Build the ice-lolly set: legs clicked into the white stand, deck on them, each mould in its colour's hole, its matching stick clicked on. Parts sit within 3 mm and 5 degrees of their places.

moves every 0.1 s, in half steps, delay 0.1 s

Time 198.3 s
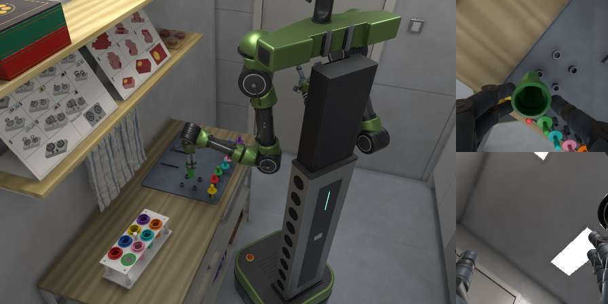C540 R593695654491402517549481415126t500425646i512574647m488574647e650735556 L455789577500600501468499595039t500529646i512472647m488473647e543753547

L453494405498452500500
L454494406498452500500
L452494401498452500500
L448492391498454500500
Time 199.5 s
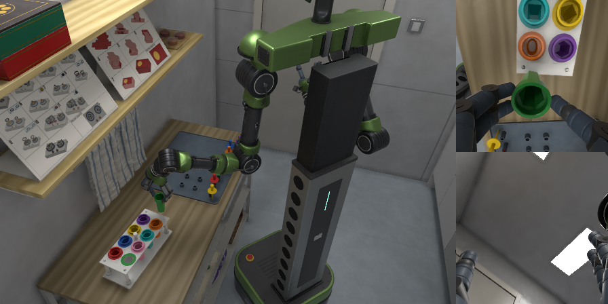C540 R592695653491402517549481415126t500425646i512574647m488574647e650735556 L427785517500600501408500539039t500529646i512472647m488473647e515754545

L444490378500456500500
L444488378498456500500
L444488378498456500500
L444490378498456500500
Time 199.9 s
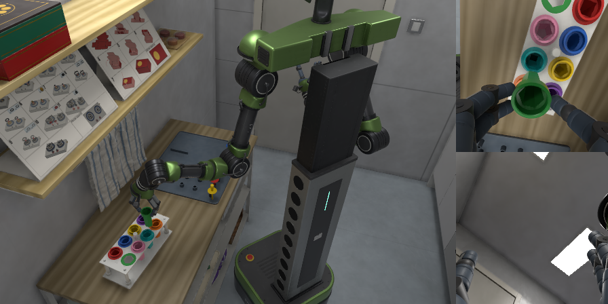C540 R592695653491402517549481415126t500425646i512574647m488574647e650735556 L418783498500600502402500517039t500529646i512472647m488473647e506752538

L443496378498456500500
L445508382498458500500
L450524393498462500500
L463540421498472500500
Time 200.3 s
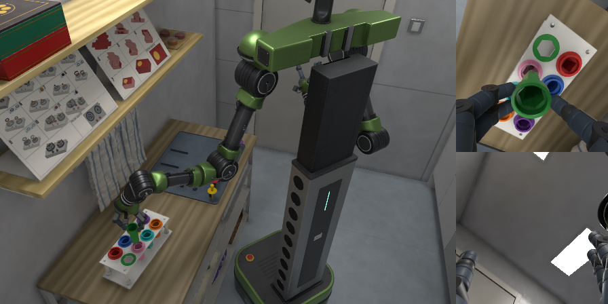C540 R592695653491402517549481415126t500425646i512574647m488574647e650735556 L407783475501600501401501488039t500529646i512472647m488473647e491745524

L477548450498482500500
L490538478
hold
hold
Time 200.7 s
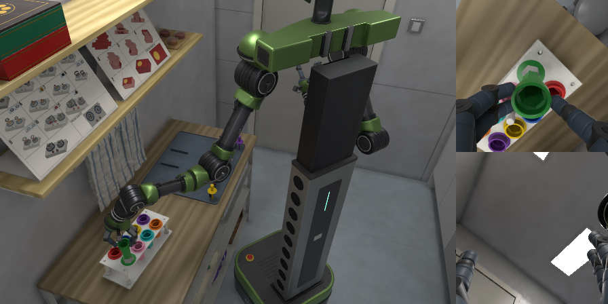C540 R592695653491402517549481415126t500425646i512574647m488574647e650735556 L403790466501600501402501478039t500529646i512472647m488473647e488743521

hold
hold
hold
hold
L503498503
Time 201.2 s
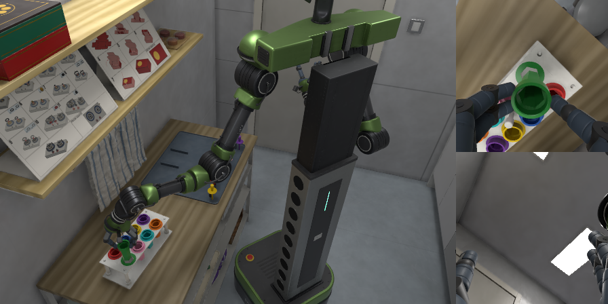C540 R592695653491402517549481415126t500425646i512574647m488574647e650735556 L403791466500600501402501478039t500529646i512472647m488473647e488743521

L503496503
hold
hold
hold
L504520501500498500500
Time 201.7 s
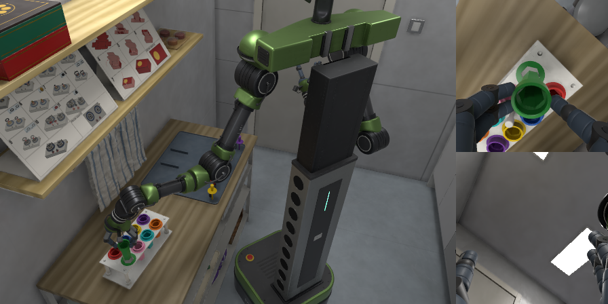C540 R592695653491402517549481415126t500425646i512574647m488574647e650735556 L403791466500600501402500478039t500529646i512472647m488473647e488743522

L508544500498498500500
L509568502
L506576500
L502572501
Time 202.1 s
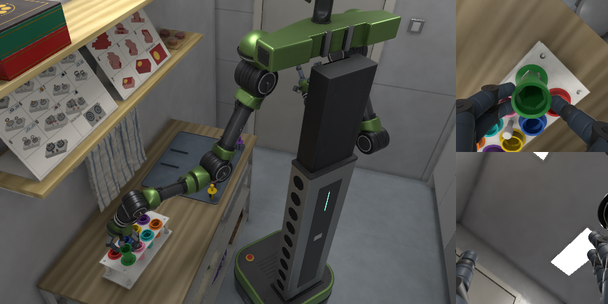C540 R592695653491402517549481415126t500425646i512574647m488574647e650735556 L404799466500600500403500477039t500529646i512472647m488473647e489743522

L502566501
L500550502
L502538501
hold
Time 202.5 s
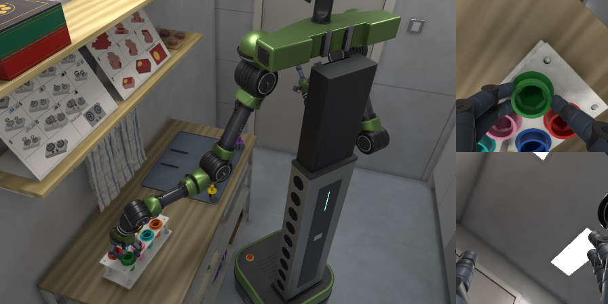C540 R592695653491402517549481415126t500425646i512574647m488574647e650735556 L404810466500600500403500477039t500529646i512472647m488473647e489743522

L502508501
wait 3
Lt500497500i500502500m500502500
Lt500501500i500501500m500501500
Lt500502500i500498500m500498500
Lt500503500i500497500m500497500
Lt500504500i500495500m500495500
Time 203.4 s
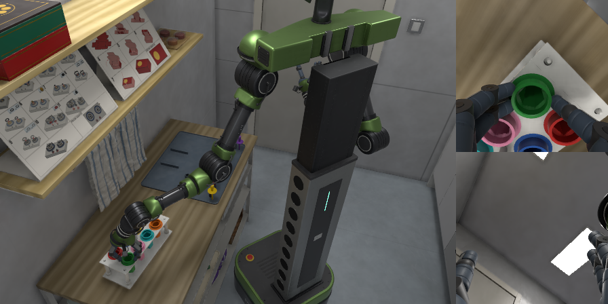C540 R592695653491402517549481415126t500425646i512574647m488574647e650735556 L404811466500600500403500477041t500530646i512472647m488472647e489743522

Lt500504500i500495500m500495500
Lt500504500i500495500m500495500
Lt500503500i500496500m500496500
Lt500503500i500497500m500497500
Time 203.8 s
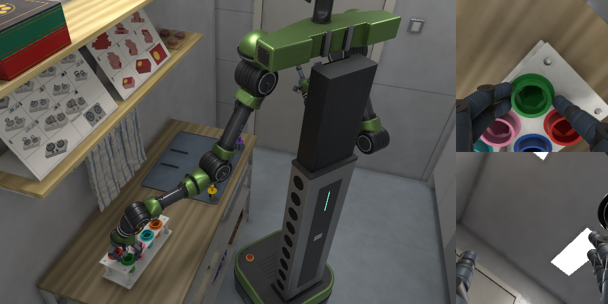C540 R592695653491402517549481415126t500425646i512574647m488574647e650735556 L404811466500600500403500477050t500534646i512467647m488467647e489743522

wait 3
L500486502t500498500i500501500m500501500
L501462504500502502500t500495499i500504499m500504499
L501432514499512504500
L505406528496528507500t500496499
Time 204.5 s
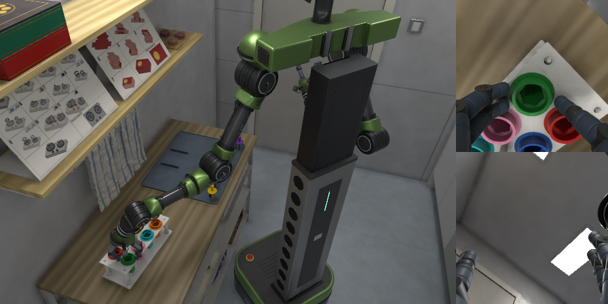C540 R592695653491402517549481415126t500425646i512574647m488574647e650735556 L403808466500600500403500478048t500533645i512467646m488468646e490744523

L506402548492548508500t500494501i500506501m500506501
L508416564488566511500t500496501i500509501m500509501
L508442574487576514500t500496501i500504501m500504501
L511466578485580514500t500495500i500505500m500505500
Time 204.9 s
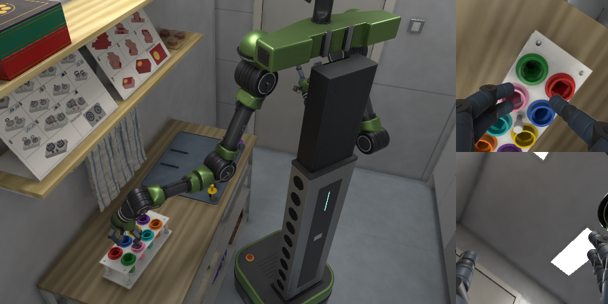C540 R592695653491402517549481415126t500425646i512574647m488574647e650735556 L404794472495600496400495500038t500528645i512473647m488473647e493746526

L511482578483582513500t500496499i500502499m500502499
L513492577482582511500t500495499i500504499m500504499
L515496577480582511500t500499500i500501500m500501500
L517500576480582511500t500497500i500503500m500503500
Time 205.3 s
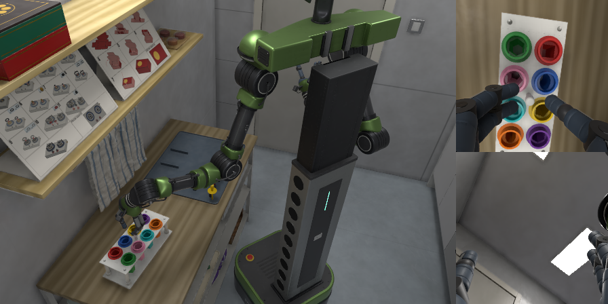C540 R592695653491402517549481415126t500425646i512574647m488574647e650735556 L406790485484598491412490547029t500523645i512477646m488477646e499750531

L519500576478580510500t500500501i500500501m500500501
L519500576475580508500
L521502575475580508500t500501500
L521502575473580509500t500501500
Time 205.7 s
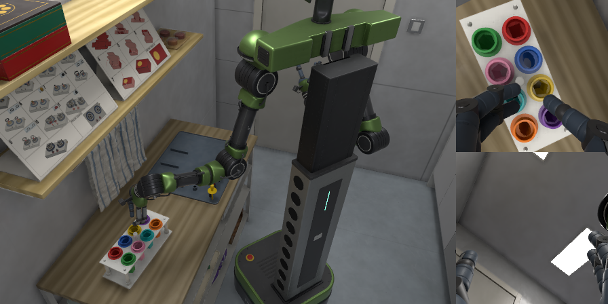C540 R592695653491402517549481415126t500425646i512574647m488574647e650735556 L408790500472595487450497586027t500522646i512478647m488478647e505752537

L523502575473580507500
L525502574471580507500
L527500574470578505500
L529502573468578506500
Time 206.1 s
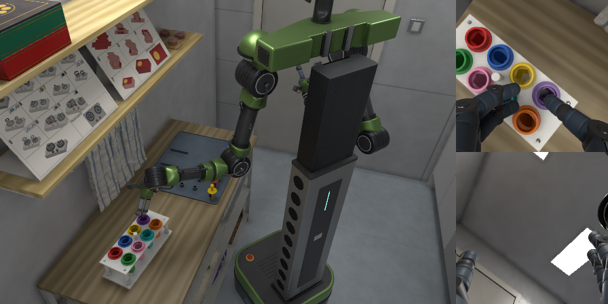C540 R592695653491402517549481415126t500425646i512574647m488574647e650735556 L411790511463592487489509599028t500523646i512478647m488478647e509753541

L529500573467576508500
L531502573466576511500
L530502571464576511500
L534502570464576511500
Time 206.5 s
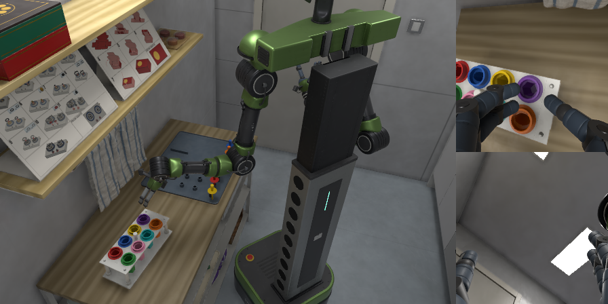C540 R592695653491402517549481415126t500425646i512574647m488574647e650735556 L417791525452587489537532587028t500523646i512478647m488478647e517755547

L534502570463574509500
L537500571463574507500
L537500571460574506500
L538502571460574504500
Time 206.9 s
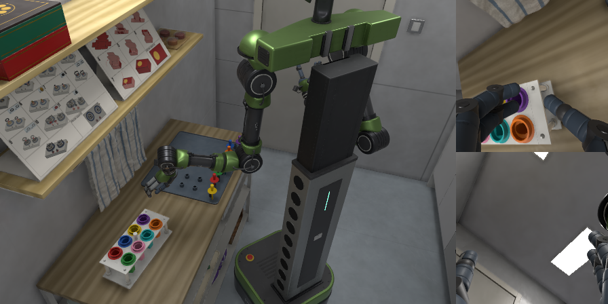C540 R592695654491402517549481415126t500425646i512574647m488574647e650735556 L421791536444582493564549559028t500523646i512478647m488478647e523755549

L540502570460574504500
L542502570460574504500
L544500567460576504500
L544502567462576503500
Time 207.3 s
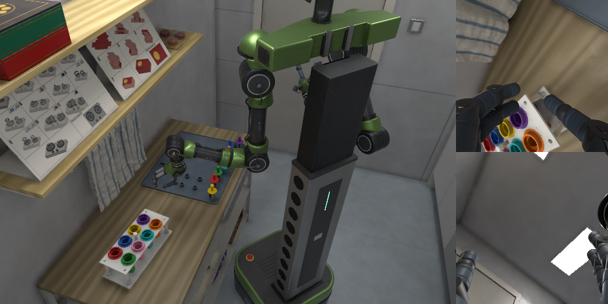C540 R592695654491402517549481415126t500425646i512574647m488574647e650735556 L428791548440580499579560514028t500523646i512478647m488478647e532755550

L546500567461574502500
L546502567461574502500
L548500566461574500500
L550502566462576497500
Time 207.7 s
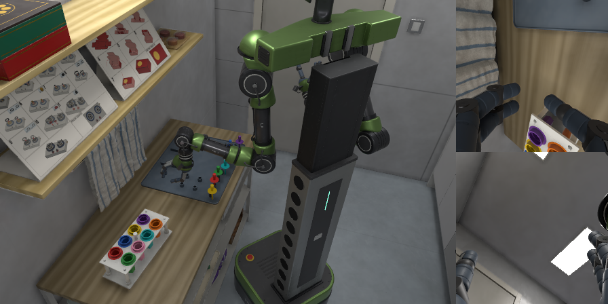C540 R593695654491402517549481415126t500425646i512574647m488574647e650735556 L435792560440580507573558465028t500523646i512478647m488478647e539754547

L550500566464576495500
L551502563464576495500
L551500563465576492500
L551500563467576492500
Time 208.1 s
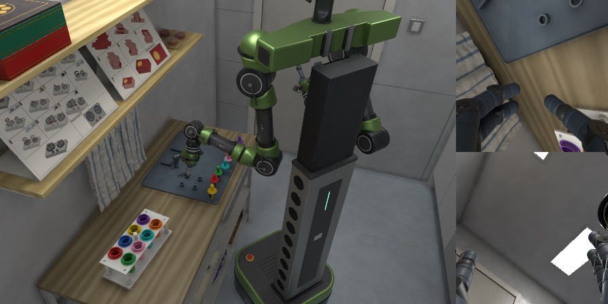C540 R593695654491402517549481415126t500425646i512574647m488574647e650735556 L444792571447583515549544425028t500523646i512478647m488478647e543753542

L553500561467578492500
L553502561469578493500
L556502560470578497500
L557500562476580502500
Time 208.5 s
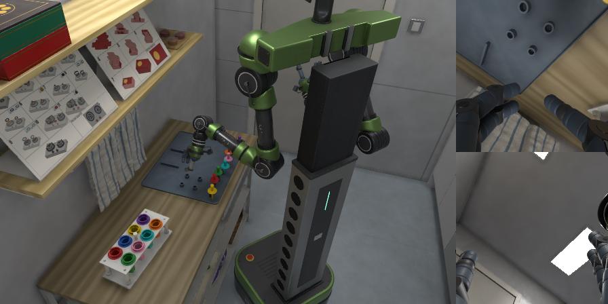C540 R593695654491402517549481415126t500425646i512574647m488574647e650735556 L453792582459589519510525404028t500523646i512478647m488478647e542753537

L561500561479580507500
L562502559482582509500
L564502558482582509500
L564502558479582505500
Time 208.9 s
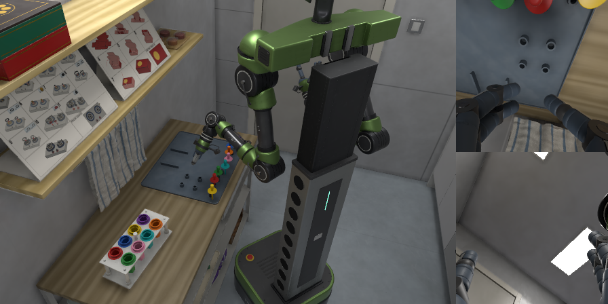C540 R593695654491402517549481415126t500425646i512574647m488574647e650735556 L463793593466591524464511407028t500523646i512478647m488478647e542751529

L564500558476580502500
L564500558475580500500
L564502558475580498500
L564502558477582498500
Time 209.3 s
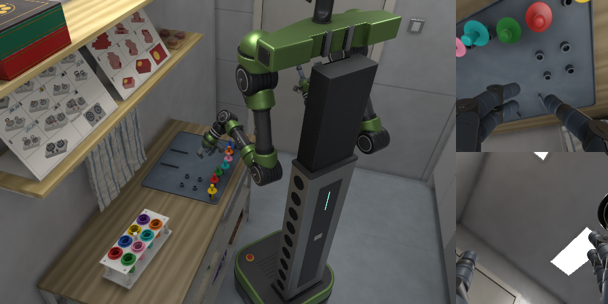C540 R593695654491402517549481415126t500425646i512574647m488574647e650735556 L475793602476594524425498434028t500523646i512478647m488478647e538750523

L566502558477580498500
L569500555477580498500
L571500554476580496500
L571500554476582496500
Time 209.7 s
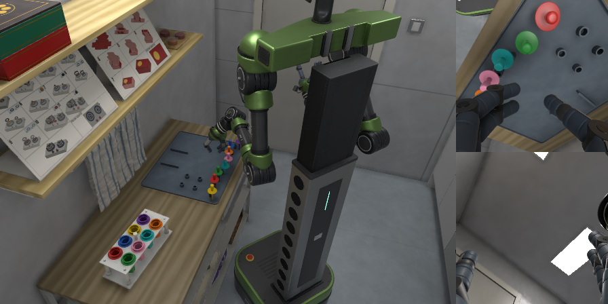C540 R593695654491402517549481415126t500425646i512574647m488574647e650735556 L486793612488597519403492477028t500523646i512478647m488478647e532751523

L559500545481568497500
L536502528489542497500
hold
L502500501
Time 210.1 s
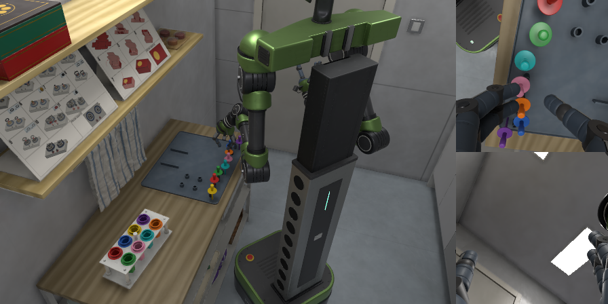C540 R593695654491402517549481415126t500425646i512574647m488574647e650735556 L497793620495599510402493518028t500523646i512478647m488478647e528752527

hold
hold
hold
hold
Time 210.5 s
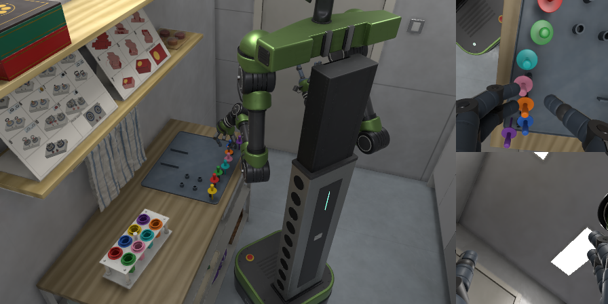C540 R593695654491402517549481415126t500425646i512574647m488574647e650735556 L497794620496599510402495520028t500523646i512478647m488478647e528752527

L500500498
hold
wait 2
L523500517492526500500
L546502534485550498500
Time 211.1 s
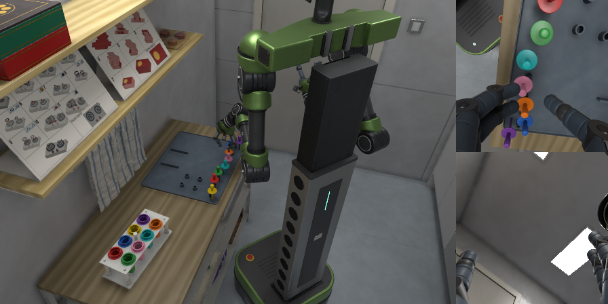C540 R593695654491402517549481415126t500425646i512574647m488574647e650735556 L498794620497600509403495522028t500523646i512478647m488478647e528752527

L558502543483562498500
L550502535485552498500
L532500521491532498500
hold
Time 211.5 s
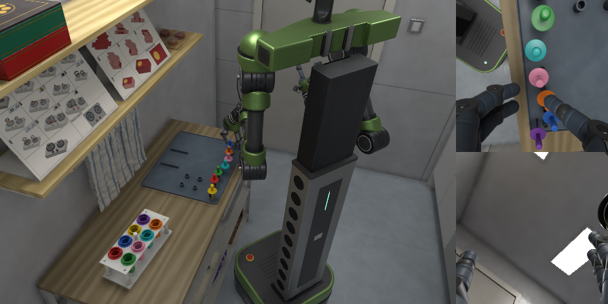C540 R593695654491402517549481415126t500425646i512574647m488574647e650735556 L506794626499600501413499550028t500523646i512478647m488478647e526753531

L504498501500504498500
hold
hold
hold
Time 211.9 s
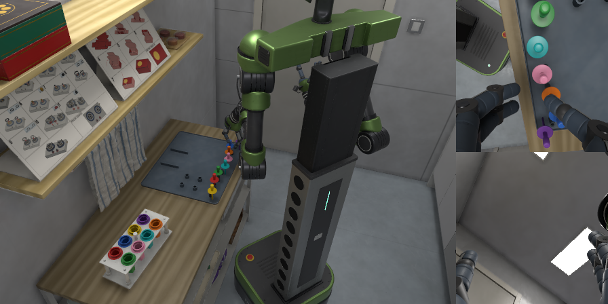C540 R593695654491402517549481415126t500425646i512574647m488574647e650735556 L507794627500600500415500553028t500523646i512478647m488478647e526753533

B500500502
B500501506
B500502511
B500502514
L498500499 B499502515
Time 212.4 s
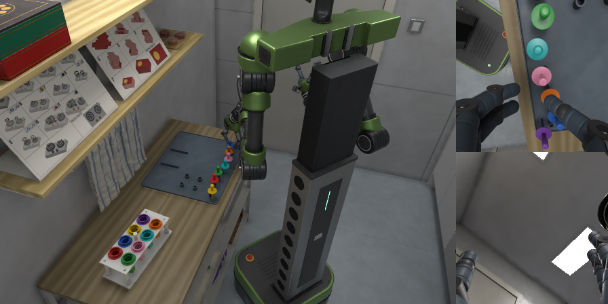C540 R591695654491402517550481416126t500425646i512574647m488574647e650735557 L506794625500600500415500552028t500523646i512478647m488478647e526753532

B499502516
B500502515
B500502513
B500502509
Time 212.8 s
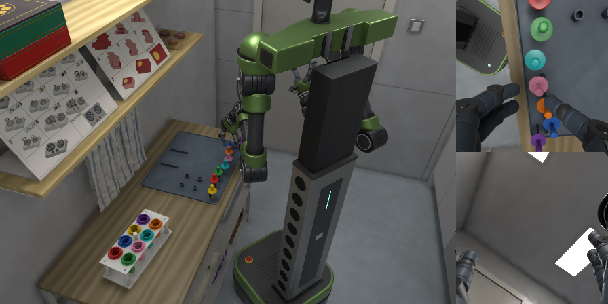C540 R586695653490402516554481418126t500425646i512574647m488574647e649735559 L502794621500600500412500548028t500523646i512478647m488478647e527753528

hold
hold
hold
B500500501
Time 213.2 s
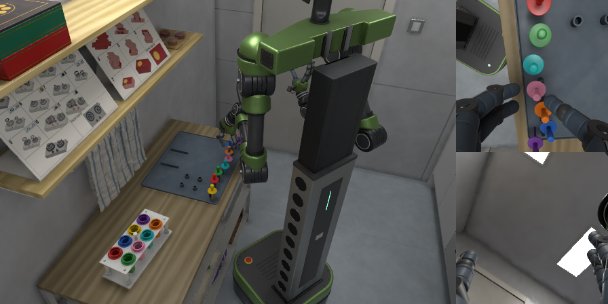C540 R584695653490402516555481419126t500425646i512574647m488574647e649735560 L500794620500600500412500547028t500523646i512478647m488478647e527753527

B500500502
B500500503
B500500504
B500501504
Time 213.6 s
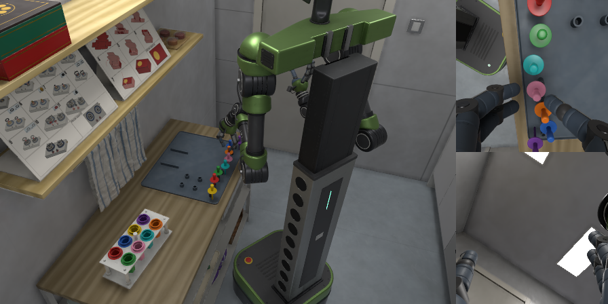C540 R584695653489402516556481419126t500425646i512574647m488574647e649735560 L500794619500600500411500546028t500523646i512478647m488478647e527753527

B500501505
B500501505
B499501506
B499501506
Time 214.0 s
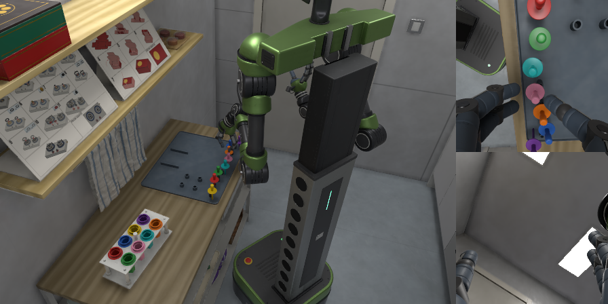C540 R582695653489402516557481420126t500425646i512574647m488574647e649735561 L499794618500600500411500545028t500523646i512478647m488478647e527753526

B500501506
B500501507
B500501507
B500501508
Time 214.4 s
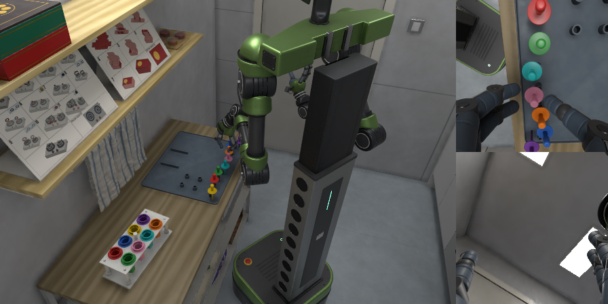C540 R581695652489402516558481421126t500425646i512574647m488574647e648735562 L498794616500600500410500543028t500523646i512478647m488478647e528753525

B500501508
B500501509
B500501509
B500502509
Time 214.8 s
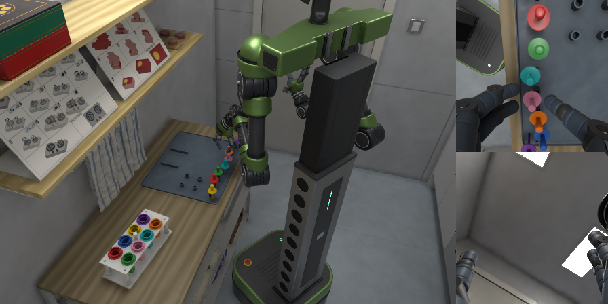C540 R578695652489402516560481422126t500425646i512574647m488574647e648735563 L496794614500600500409500541028t500523646i512478647m488478647e528753523

B499502509
B499501509
B500501510
B500501510
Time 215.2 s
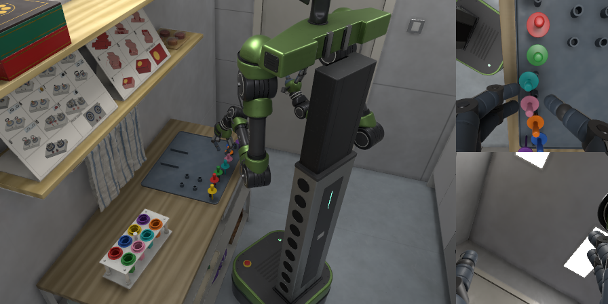C540 R575695652488402515562481424126t500425646i512574647m488574647e648735564 L495794611500600500408500539028t500523646i512478647m488478647e529753522

B500502510
B500501509
B500502509
B500501509
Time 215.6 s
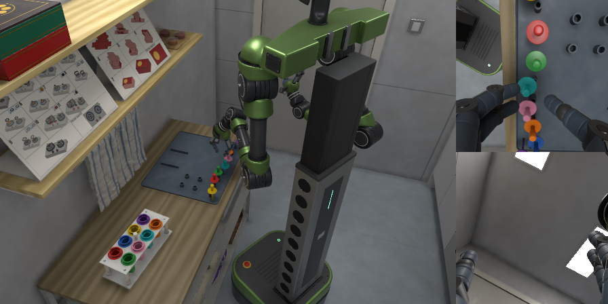C540 R572695651488402515564481426126t500425646i512574647m488574647e647735566 L493794609500600500407500536028t500523646i512478647m488478647e529753520

B500502509
B500501509
B499501509
B499501509
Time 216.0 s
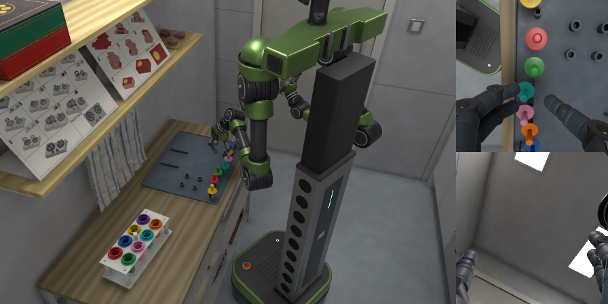C540 R569695650487402515566481427126t500425646i512574647m488574647e646735567 L491794606500600500406500534028t500523646i512478647m488478647e530753518

B500502508
B500502508
B500501507
B500501507
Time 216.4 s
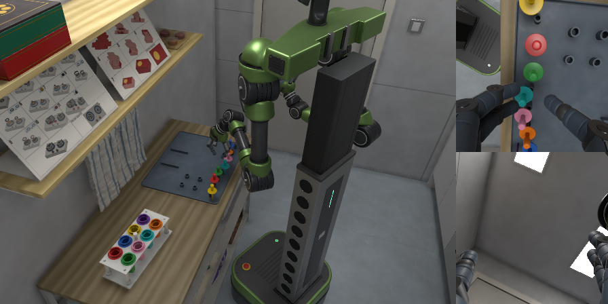C540 R567695650487402514568481429126t500425646i512574647m488574647e646735568 L490794603500600500405500532028t500523646i512478647m488478647e530753516

B500501506
B500501506
B500500506
B500500505
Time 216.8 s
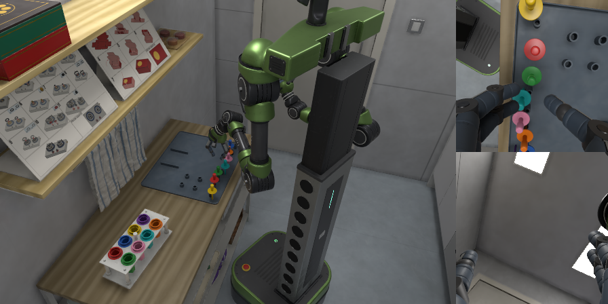C540 R565695649487402514569481430126t500425646i512574647m488574647e645735569 L488794601500600500405500530028t500523646i512478647m488478647e531753515

B500501504
B500501503
B500501503
B500500503
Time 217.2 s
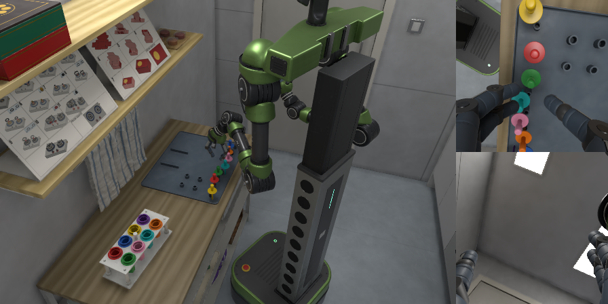C540 R564695649487402514570481431126t500425646i512574647m488574647e645735570 L488794600500600500404500529028t500523646i512478647m488478647e531753514

hold
B500500501
B500500501
B499501509
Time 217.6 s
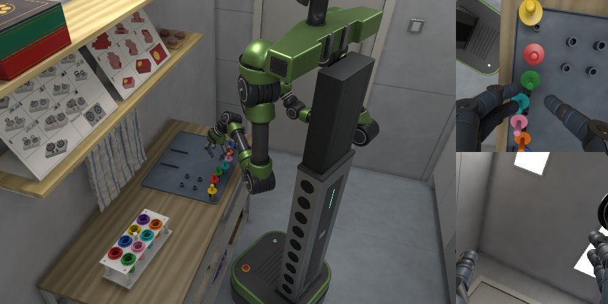C540 R563695649487402514570481431126t500425646i512574647m488574647e645735570 L487794599500600500404500528028t500523646i512478647m488478647e532753514

B499503522
B499505534
B499505533
B499504521
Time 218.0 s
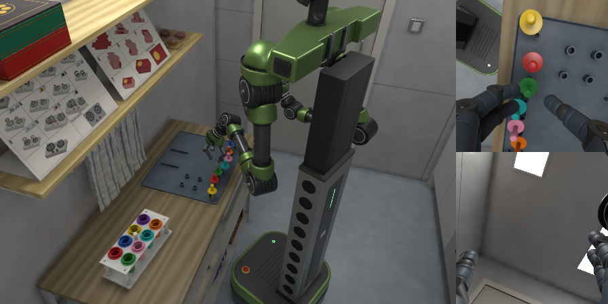C540 R558695647486402513574481435126t500425646i512574647m488574647e643735572 L485794594500600500403500523028t500523646i512478647m488478647e533753511

hold
hold
hold
hold
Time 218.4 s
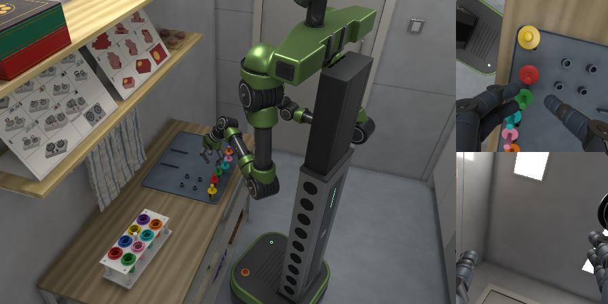C540 R553695645485402513576481438126t500425646i512574647m488574647e642735574 L483794589500600500402500520028t500523646i512478647m488478647e535753508

hold
hold
L500516498
L500534498
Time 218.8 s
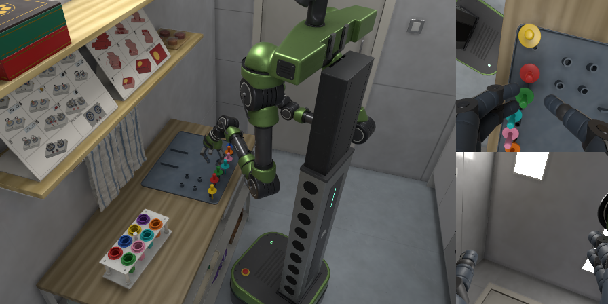C540 R554695645485402513576481438126t500425646i512574647m488574647e642735574 L483794589500600500402500520028t500523646i512478647m488478647e535753508

L502550498
L502554498
L502552500500498500500
L502546500
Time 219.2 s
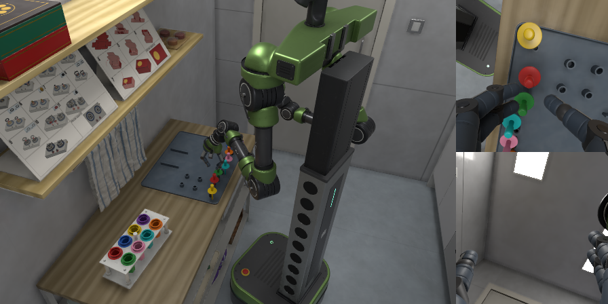C540 R554695645485402513576481438126t500425646i512574647m488574647e642735574 L483801589500600500402500520028t500523646i512478647m488478647e535753507

L500530500
L500516498
hold
hold
